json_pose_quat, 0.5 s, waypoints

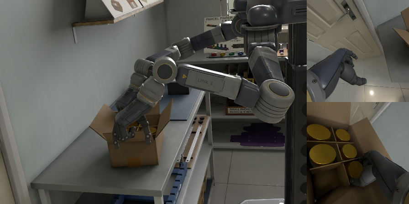R 588 64 92, 0 0 -100, 75 66 0, 41, tips 15 10 125, 14 86 125, 6 45 63, -10 43 56, -22 42 50. L 499 498 209, 0 -1 -100, -98 -22 0, 51, tips 15 -2 125, 15 -92 126, 6 -44 74, -10 -40 66, -21 -39 60. Base. Camera 297 1455 668, 12 -94 -33, -99 -9 -11
{"right": {"position": [0.588, 0.064, 0.092], "rotation": [0.000, 0.413, 0.911, 0.000], "gripper": 0.041, "thumb": [0.015, 0.010, 0.125], "index": [0.014, 0.086, 0.125], "middle": [0.006, 0.045, 0.063], "ring": [-0.010, 0.043, 0.056], "little": [-0.022, 0.042, 0.050]}, "left": {"position": [0.499, 0.498, 0.209], "rotation": [0.001, 0.781, -0.624, 0.003], "gripper": 0.051, "thumb": [0.015, -0.002, 0.125], "index": [0.015, -0.092, 0.126], "middle": [0.006, -0.044, 0.074], "ring": [-0.010, -0.040, 0.066], "little": [-0.021, -0.039, 0.060]}, "base": [0.000, 0.000, 0.000]}

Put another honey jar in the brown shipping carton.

{"right": {"position": [0.588, 0.064, 0.100], "rotation": [0.004, 0.409, 0.913, -0.002], "gripper": 0.049, "thumb": [0.014, 0.002, 0.124], "index": [0.014, 0.087, 0.125], "middle": [0.006, 0.044, 0.073], "ring": [-0.010, 0.039, 0.063], "little": [-0.021, 0.040, 0.058]}, "left": {"gripper": 0.052, "thumb": [0.015, -0.001, 0.125], "middle": [0.006, -0.043, 0.073], "ring": [-0.010, -0.041, 0.066], "little": [-0.021, -0.039, 0.059]}}
